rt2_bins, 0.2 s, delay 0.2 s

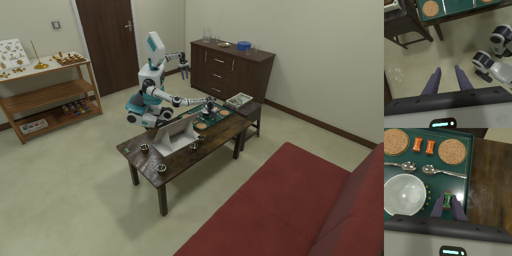R 696 -163 22, 26 31 -91, 76 -65 0, 24. L 336 329 218, 18 -19 -97, -71 -71 0, 45. Base. Camera 633 -2028 1245, -7 80 -59, 99 10 2

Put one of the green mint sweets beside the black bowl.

0 128 128 128 128 128 128 178 128 128 128 128 128 128 166 128 128 128
